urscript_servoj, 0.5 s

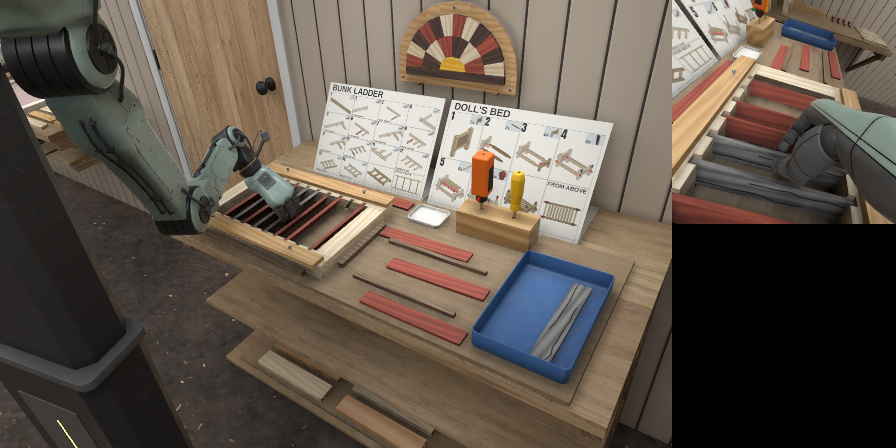R joints -18 19 76 -32 -100 134, 620 46 873, 36 3 -93, -37 -91 -17, 4, tips 20 39 149, 21 73 150, 8 52 90, -13 48 80. Torso joints 770. Camera -413 -659 1642, 73 40 -56, 41 -91 -12
servoj([-0.3157, 0.3304, 1.3238, -0.5547, -1.7422, 2.3352])
rq_move(246)
set_thumb([0.020, 0.039, 0.149])
set_index([0.021, 0.073, 0.150])
set_middle([0.008, 0.052, 0.090])
set_ring([-0.013, 0.048, 0.080])
set_torso([0.770])

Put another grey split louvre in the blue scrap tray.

servoj([-0.3212, 0.3338, 1.3070, -0.5510, -1.7309, 2.3481])
rq_move(255)
set_thumb([0.020, 0.043, 0.149])
set_index([0.021, 0.069, 0.150])
set_middle([0.008, 0.053, 0.090])
set_ring([-0.013, 0.049, 0.080])
